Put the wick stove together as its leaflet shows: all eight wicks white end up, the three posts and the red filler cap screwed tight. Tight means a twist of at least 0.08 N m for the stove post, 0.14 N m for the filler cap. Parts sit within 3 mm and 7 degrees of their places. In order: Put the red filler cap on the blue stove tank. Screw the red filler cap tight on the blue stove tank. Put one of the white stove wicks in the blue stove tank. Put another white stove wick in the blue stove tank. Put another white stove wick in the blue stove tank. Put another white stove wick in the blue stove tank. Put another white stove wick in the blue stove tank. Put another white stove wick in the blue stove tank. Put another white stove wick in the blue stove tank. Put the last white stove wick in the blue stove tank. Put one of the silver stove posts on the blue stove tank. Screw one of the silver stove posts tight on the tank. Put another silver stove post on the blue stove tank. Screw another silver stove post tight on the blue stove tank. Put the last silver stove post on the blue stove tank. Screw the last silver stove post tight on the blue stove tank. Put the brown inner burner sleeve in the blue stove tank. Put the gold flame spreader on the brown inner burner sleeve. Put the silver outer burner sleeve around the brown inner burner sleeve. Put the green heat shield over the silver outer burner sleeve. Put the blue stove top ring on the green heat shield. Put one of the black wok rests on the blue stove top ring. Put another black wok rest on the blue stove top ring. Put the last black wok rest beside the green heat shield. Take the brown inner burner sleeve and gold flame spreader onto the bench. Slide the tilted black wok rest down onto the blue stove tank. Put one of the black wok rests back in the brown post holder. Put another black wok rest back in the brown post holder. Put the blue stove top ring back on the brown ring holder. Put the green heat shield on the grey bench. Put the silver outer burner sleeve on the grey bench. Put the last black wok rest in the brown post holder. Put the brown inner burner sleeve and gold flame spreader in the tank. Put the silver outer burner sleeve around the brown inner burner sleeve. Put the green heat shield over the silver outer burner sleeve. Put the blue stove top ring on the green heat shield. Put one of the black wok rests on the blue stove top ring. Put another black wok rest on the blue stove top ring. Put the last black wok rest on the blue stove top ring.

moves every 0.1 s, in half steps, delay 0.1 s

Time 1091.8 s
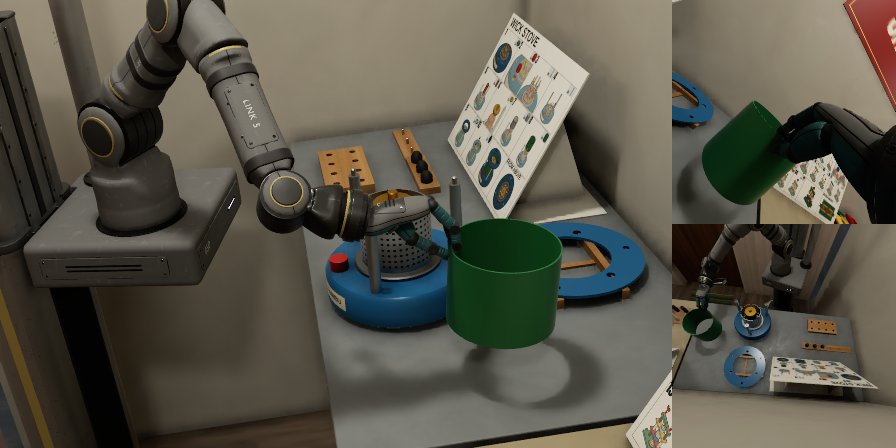C526 R523627496557582500582443501000t512536604i519547605m504545606e444556546

R452414565500474498500
R453416562502474498500
R459424559502476498500
R462432553502478498500
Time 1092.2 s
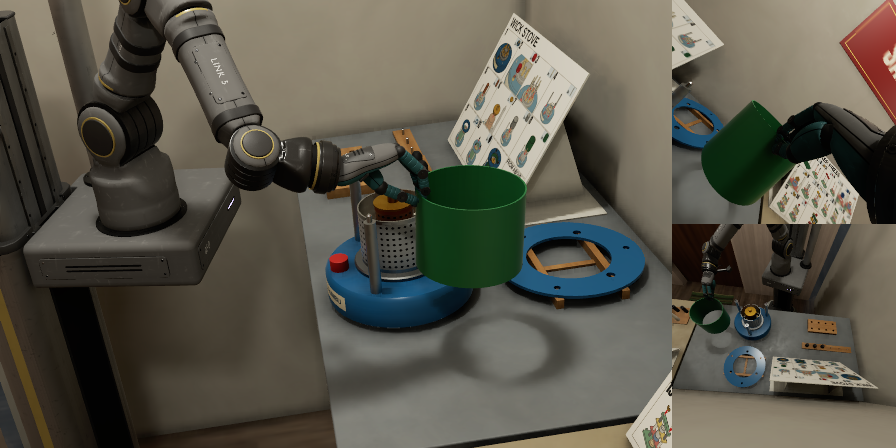C526 R515613507558581508580441514000t512536604i519547605m504545606e433547552

R465440548500480498500
R468450545502482498500
R470464545502482498500
R469480547502480498500m500488493
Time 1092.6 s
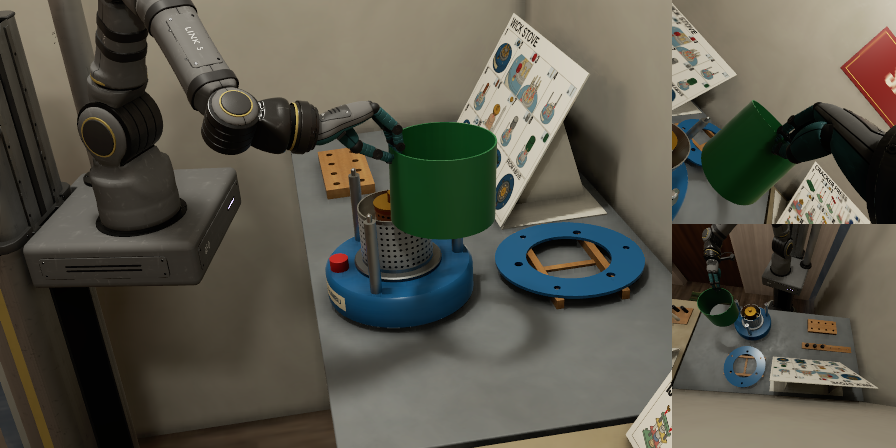C526 R508602516558580515577440523000t512536604i519547605m504545606e424542557

R464492552499478496500
R461498559501476496500
R461500559501476496500
R462502557502478498500
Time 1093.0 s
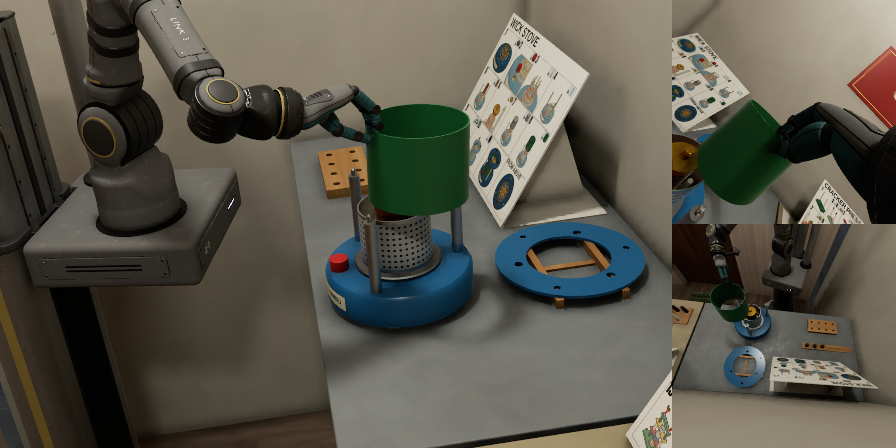C526 R502600526557579522572439532000t512535604i520547605m507545606e419540560

R469508549502480498500
R474518542502484498500
R484530530502488500500
R489538518500492500500
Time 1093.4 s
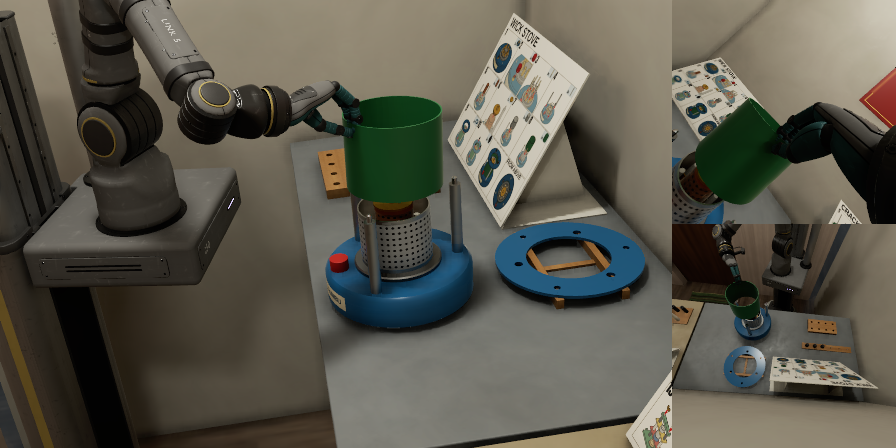C526 R496601535555578530567438541000t512535604i520546605m507545606e415540562

R496536509
R498530502
R500518500502498500500
hold
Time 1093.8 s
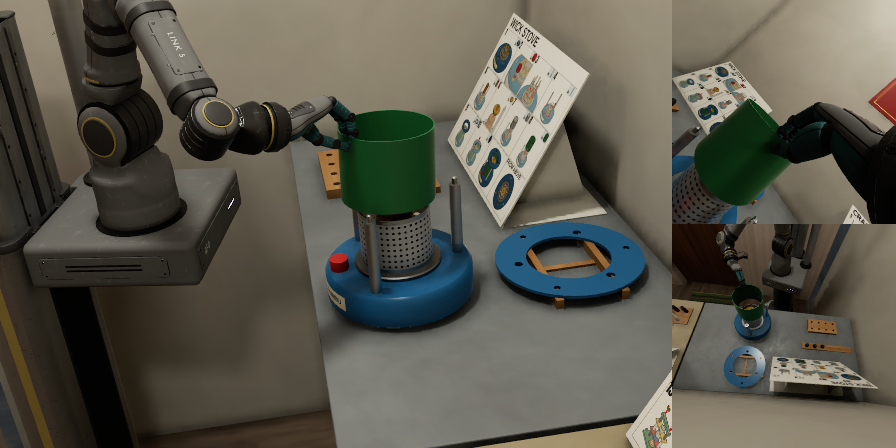C526 R494607538554578531566438543000t512535604i520546605m507545606e418540561

R500502498
R500500498
hold
hold
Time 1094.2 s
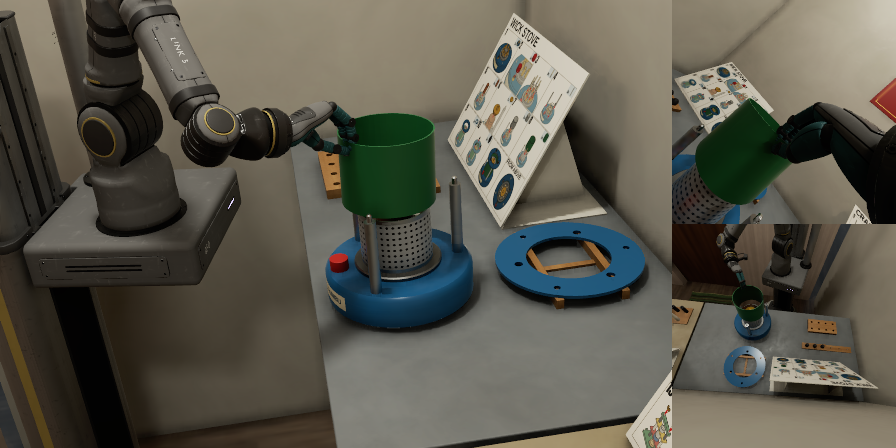C526 R494609538553578532565438543000t512535604i520546605m507545606e419541560

hold
R501504496501502496500
R502512491502502491500t503516494m497488492
R502520489504500491500
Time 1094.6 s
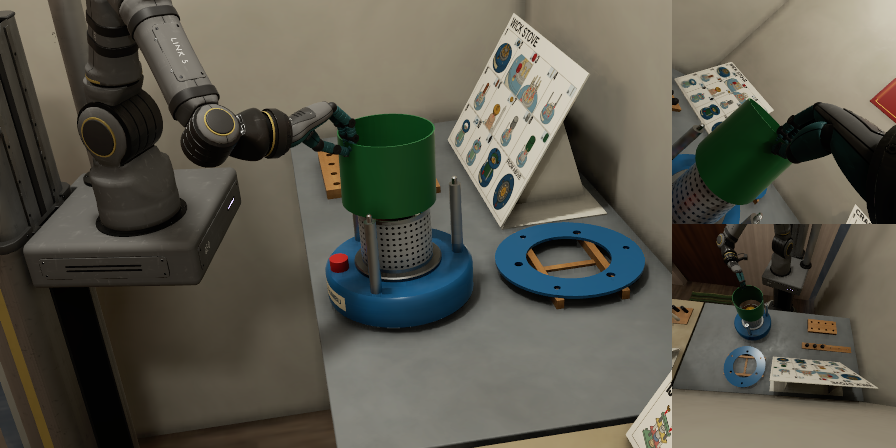C526 R494609538554578532565438543000t512535604i520546605m507545606e419541560

R502526489505500493500
R501534494
R502542498
R500550500500500498500
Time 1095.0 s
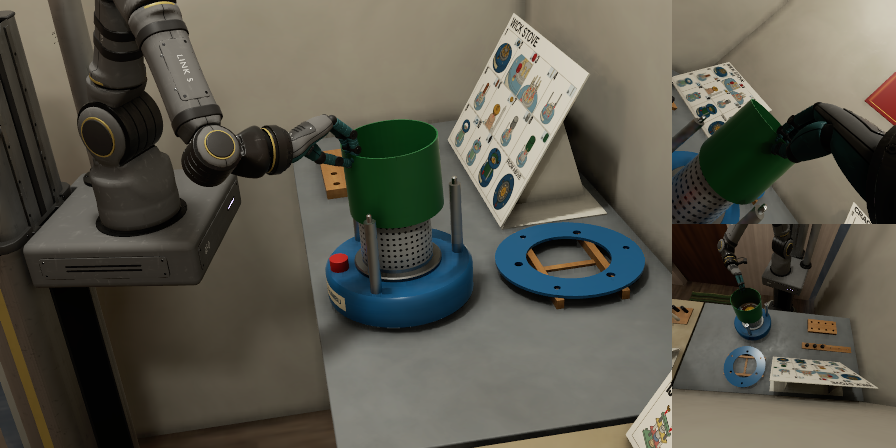C526 R494613536557575533563434541000t512535604i519546605m506545606e424542557

R500556500e543522481
R500558500
R500560500
R500554500
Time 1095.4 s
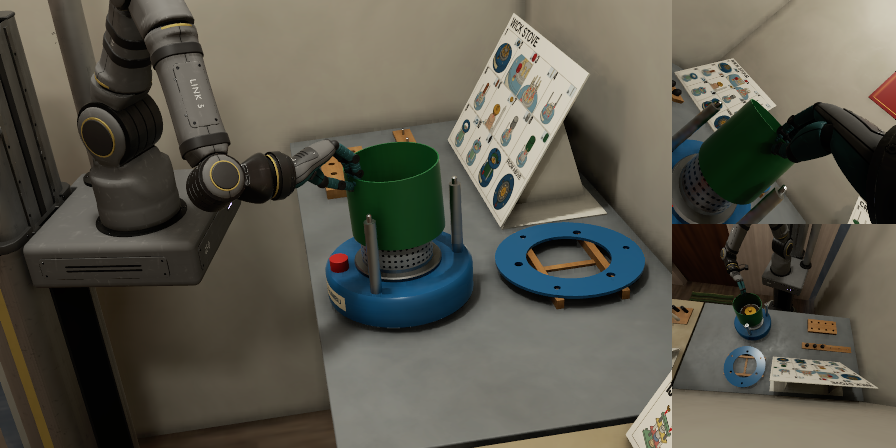C526 R494623536557575533562434542000t512535604i519546605m506545606e432546553

R500548498
R500540500
R500534500
R500526500
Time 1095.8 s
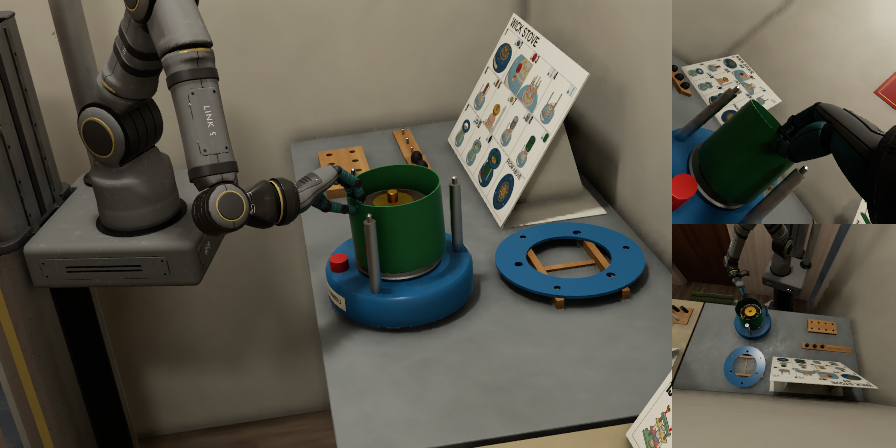C526 R494632536557575533562434542000t512535604i519546605m506545606e438551549

R500518500
hold
hold
hold
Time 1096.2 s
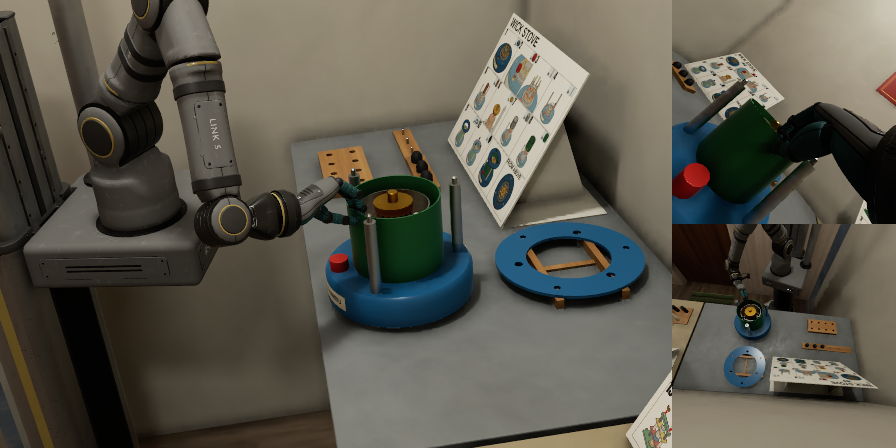C526 R494636536557575533562434542000t512536604i519547605m506545606e440553548

R502494500i499492497m498486491
R502488500
R502482500
R500482498
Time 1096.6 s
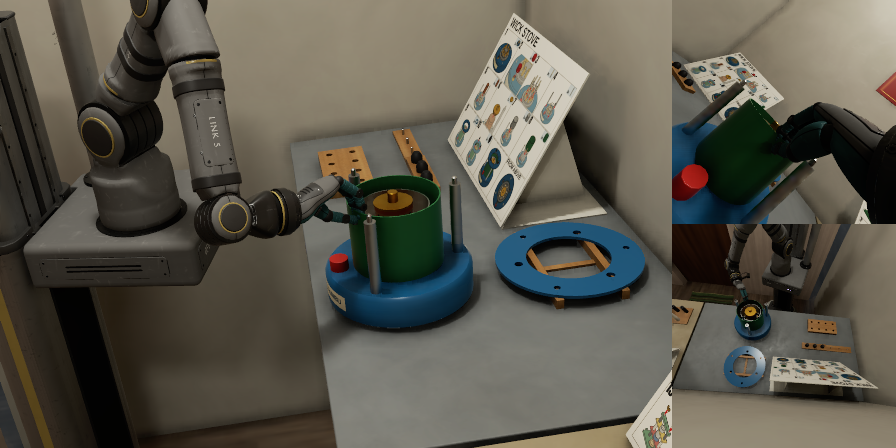C526 R494635536557575533562434542000t512535604i520547605m506545606e440552548

R500486498
R500490498
hold
hold
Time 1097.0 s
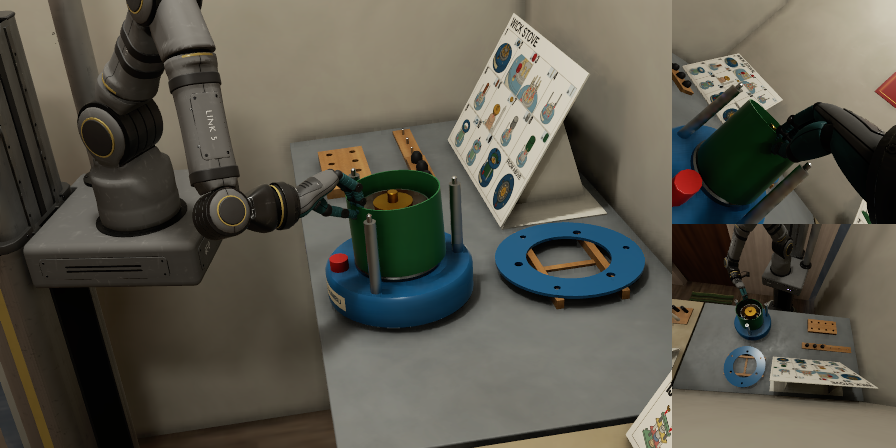C526 R494633536557575533562434542000t512535604i520547605m506545606e438551549

hold
R501500504502500502500
R501502506503500504500
R502504508
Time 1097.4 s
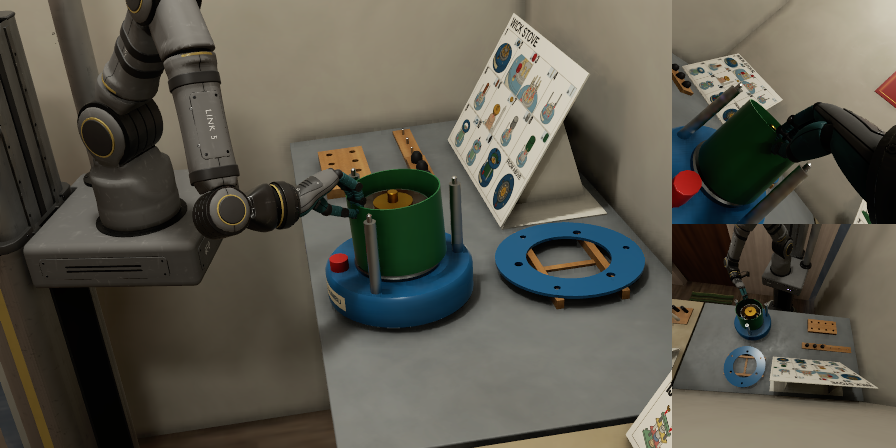C526 R494633536557575533563434541000t512535604i520547605m506545606e438551549

R501506506503500504500
R501508504
R500510502
R500510500
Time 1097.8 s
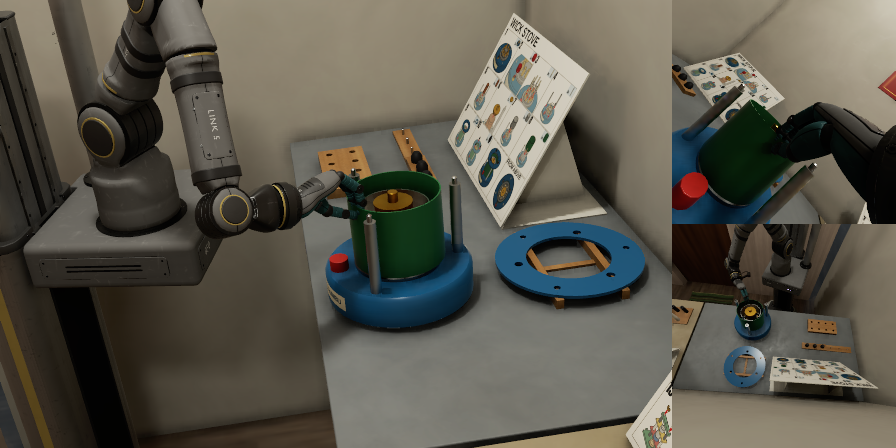C526 R494634537555576534564435541000t512535604i520547605m506545606e438551549

R500510500
hold
R500504500
hold
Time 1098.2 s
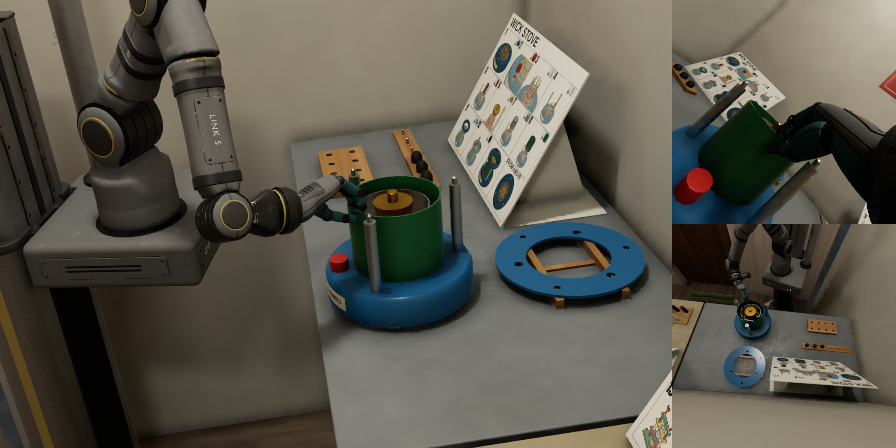C526 R494636537555576534564435541000t512535604i520547605m506545606e439552549

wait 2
R500500500500500500500t502508497i499496499m499493496
R498500498t500499500i500499500m500499500
Ri500501500m500501500
R498500498t500498500i500501500m500501500
Rt500498500i500502499m500502499
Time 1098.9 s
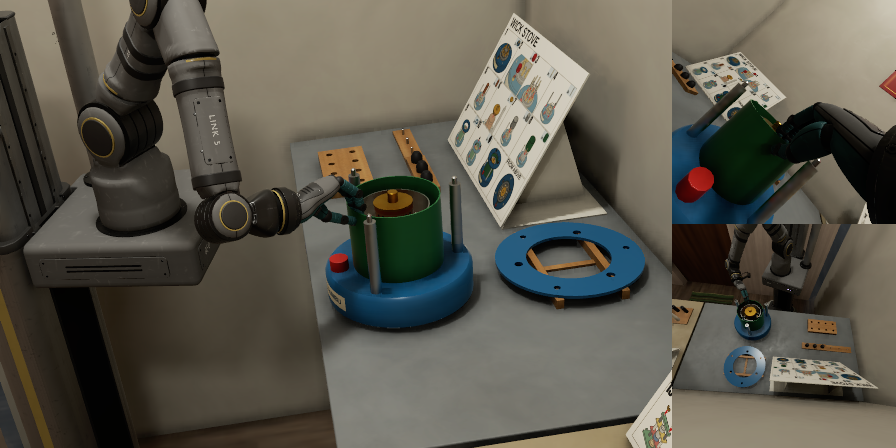C526 R494636537555576534565435541001t512534604i521549605m507547606e439552548

Rt500497500i500502499m500502499
Rt500493500i500506500m500506499
Rt500493500i499506500m499506499
Rt500495500i499503501m499503500
Rt500498500i499499500
